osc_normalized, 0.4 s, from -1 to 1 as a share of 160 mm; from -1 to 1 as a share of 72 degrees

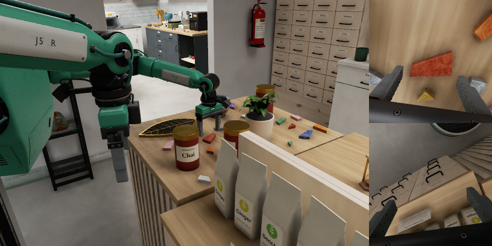R 393 -311 289, 0 0 -100, 0 100 0, 110. L 706 261 42, -1 1 -100, -90 -44 0, 84. Base. Camera 450 -820 581, 13 90 -41, 99 -16 -5

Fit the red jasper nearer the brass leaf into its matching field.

[0.000, 0.000, 0.000, 0.000, 0.000, 0.000, -1.00, -0.002, -0.010, -0.120, 0.000, 0.000, 0.000, -0.53, 0.000, 0.000, 0.000]
